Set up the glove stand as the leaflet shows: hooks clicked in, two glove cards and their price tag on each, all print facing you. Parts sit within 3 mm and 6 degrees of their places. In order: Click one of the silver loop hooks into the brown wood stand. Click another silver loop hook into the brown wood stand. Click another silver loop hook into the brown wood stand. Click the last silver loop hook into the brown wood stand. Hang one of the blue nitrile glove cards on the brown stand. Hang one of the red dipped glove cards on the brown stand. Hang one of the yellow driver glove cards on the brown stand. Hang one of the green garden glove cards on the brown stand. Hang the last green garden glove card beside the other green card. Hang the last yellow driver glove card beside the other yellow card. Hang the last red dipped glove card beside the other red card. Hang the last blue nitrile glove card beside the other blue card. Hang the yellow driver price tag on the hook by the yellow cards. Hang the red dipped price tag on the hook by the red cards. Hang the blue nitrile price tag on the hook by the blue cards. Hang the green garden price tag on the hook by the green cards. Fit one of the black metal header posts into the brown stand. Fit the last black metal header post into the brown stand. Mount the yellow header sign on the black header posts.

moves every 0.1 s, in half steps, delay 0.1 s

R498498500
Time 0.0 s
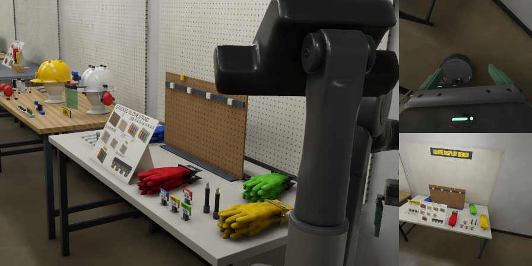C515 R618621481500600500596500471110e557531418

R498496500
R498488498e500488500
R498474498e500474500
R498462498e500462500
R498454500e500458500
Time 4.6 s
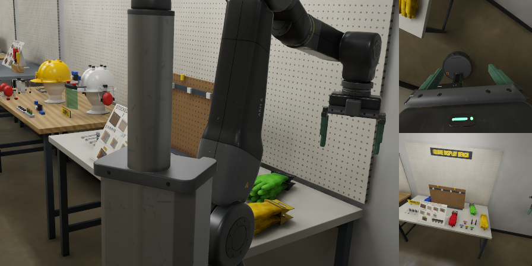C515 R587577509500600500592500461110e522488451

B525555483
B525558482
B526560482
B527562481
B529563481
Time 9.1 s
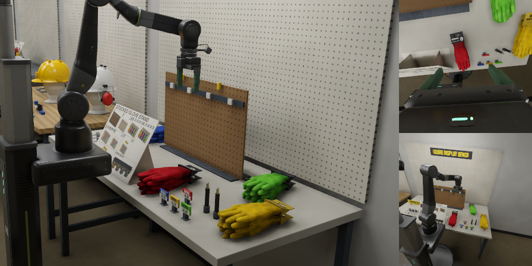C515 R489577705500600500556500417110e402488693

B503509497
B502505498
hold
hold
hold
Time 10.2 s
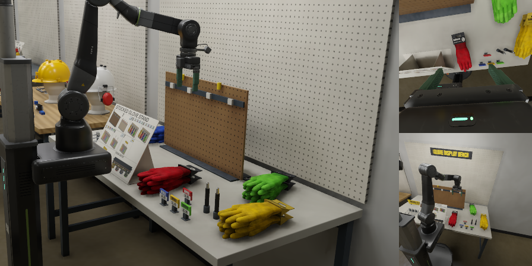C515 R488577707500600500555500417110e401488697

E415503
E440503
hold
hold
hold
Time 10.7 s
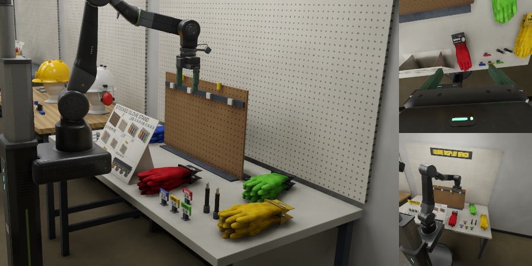C515 R488577707500600500555500417110e401488697

hold
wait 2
R485502514500500500460
R471508531501500498460
R452512552501500498460
R438516564501500498460
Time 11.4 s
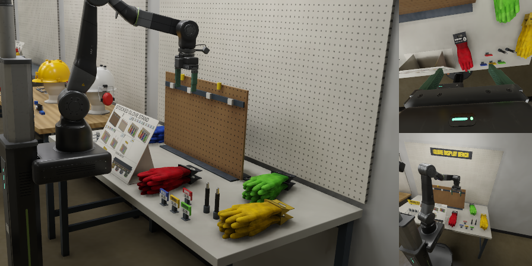C515 R486578710500600500555500417104e399487698

R431520574502500497460
R429520577
R428520579
R428522579504500498500
R428522579
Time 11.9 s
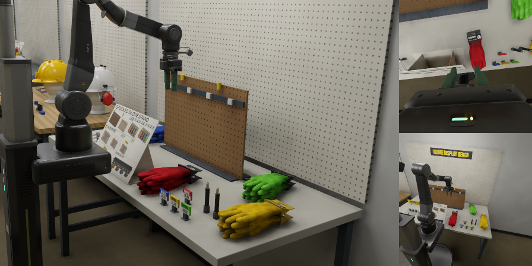C515 R468583730502600501555499417042e389486698

R426520578
R428520579501500498500
R428520579502500497500
R428522579504500498500
R428522579
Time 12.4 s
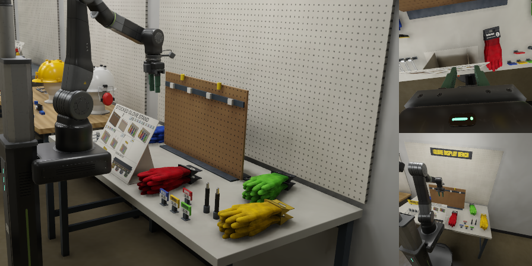C515 R450589752505600502555499416042e385485699

R431522579503500499500
R430520580504498498500
R430520580504498498500
R430520580504500498500
R430522580
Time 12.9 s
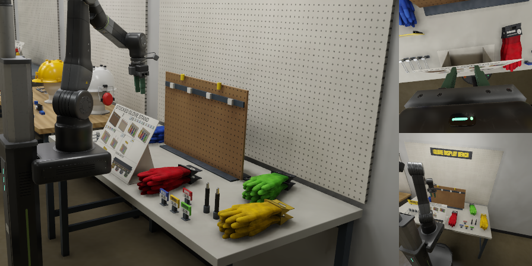C515 R431595773507600504556499417042e384486706

R431522579503500499500
R431522579503500499500
R430520580504500498500
R428520579
R429522577503500499500
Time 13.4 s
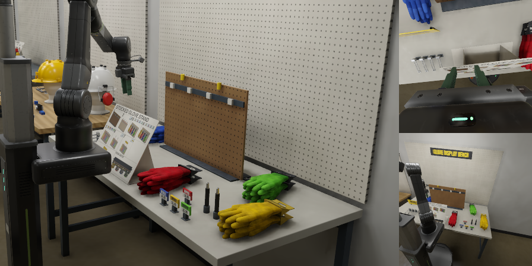C515 R413601795509599506555500417042e381489720

R431522579503500499500
R431520579502498497500
R431520579
R429520577503500499500
R432522577504500498500
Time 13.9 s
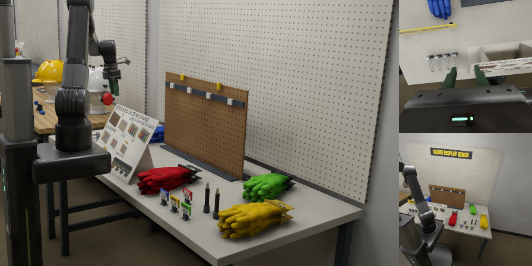C515 R394607816512599507556499417042e375496738

R430520576504500498500
R430520576
R431520574503500499500
R439518567504500498500
R450514555
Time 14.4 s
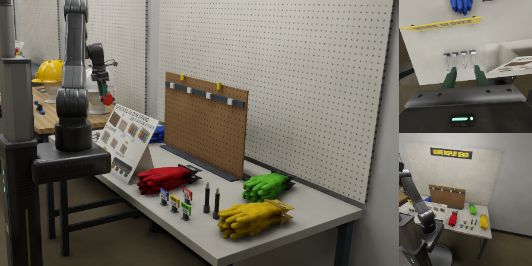C515 R376613838513599508555499417042e366506754

R464510541
R475506526
R486502512
hold
hold
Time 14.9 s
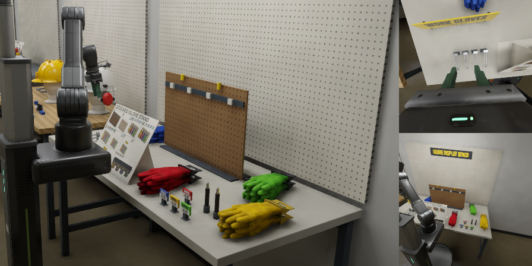C515 R367615848514599509555500417042e361513761

hold
hold
hold
R502498497
hold
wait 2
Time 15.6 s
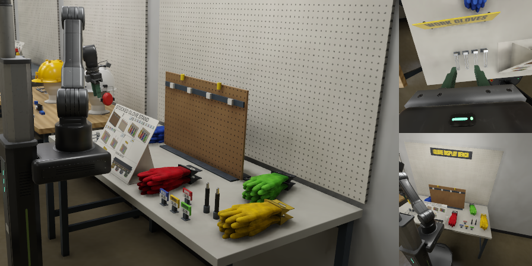C515 R367615848514599509555500417042e361513761

R498516503501500498500
R496536509
R493562517501498498500
R492580521502498497500
R490594525502498497500
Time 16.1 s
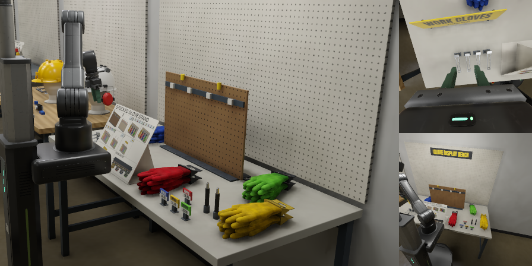C515 R366625851515598510556500417042e360517765

R491596528504498498500
R491596528504498498500
R491594523502498497500
R493584517502498497500
R496572512504498498500
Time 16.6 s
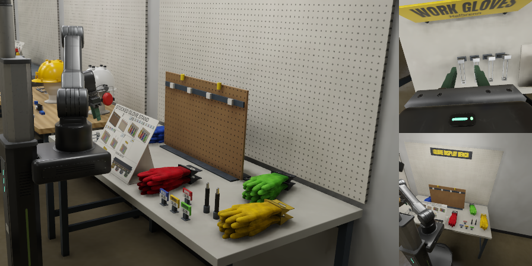C515 R364651858518598512557499418042e355534778

R498552506
R499536502
R500516500
R501504498
hold
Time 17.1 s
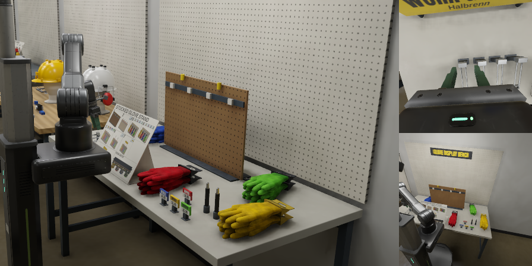C515 R363662860519597513558500418042e354543783

hold
R499508504
R499520509
R500532510
R500532510500498500500
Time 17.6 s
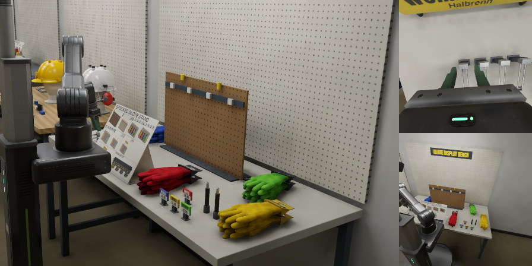C515 R363665861519597513558500418042e354545784

R501528503
R500520500
R499512497
hold
hold
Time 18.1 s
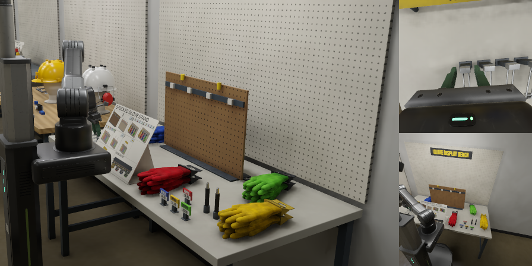C515 R363671862519597513558500419042e353551787

R501496498500500500460
R501498498500500500460
R501498498500500500460
hold
R501498498502500501470
hold
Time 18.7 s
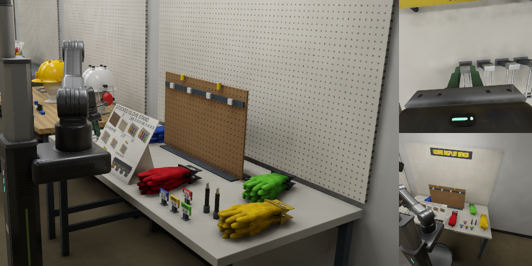C515 R363671862519597513559499419023e353551787

R499494497
R498478499
R501456498
R513432495
R530416492
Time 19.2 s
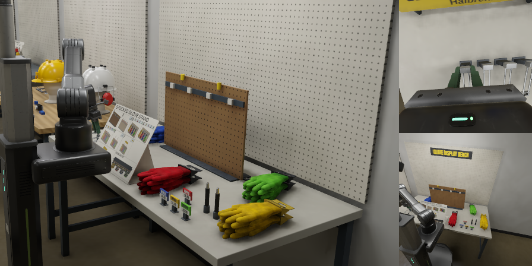C515 R363667862518597514559500419023e354548785

R549414485
R564418481
R576422478497500501500
R581426478
R581430478
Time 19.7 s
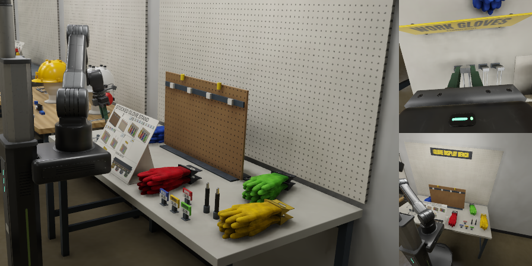C515 R377645859518597514559500419023e363531778

R582432477499502502500
R582432477
R585432476
R584432478
R582432477497500501500
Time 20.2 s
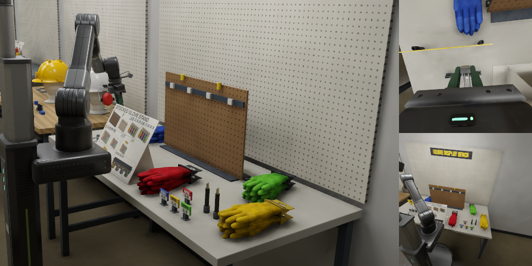C515 R399627853517598513558501419023e375519769

R582432477
R582432477
R582430477
R583432475499500502500
R582432477
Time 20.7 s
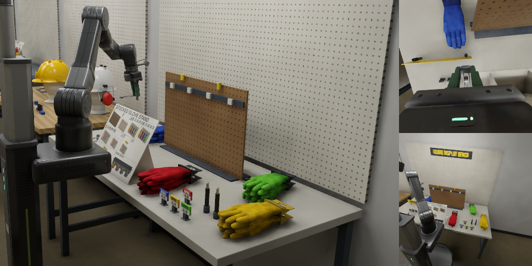C515 R421610847516598512558500419023e386511760

R582432477
R582430477
R584432478499500502500
R584436481
R586442484
